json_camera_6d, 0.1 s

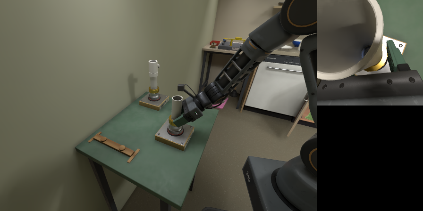R 78 52 659, -77 54 34, -1 -54 84, 60. Camera 513, -1 -83 -55
{"arm": {"position": [0.078, 0.052, 0.659], "rotation": [-0.637, -0.644, -0.424, -0.010, -0.542, 0.840], "gripper": 0.060}}

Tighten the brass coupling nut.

{"arm": {"position": [0.077, 0.053, 0.657], "rotation": [-0.615, -0.740, -0.272, 0.282, -0.529, 0.800], "gripper": 0.070}}
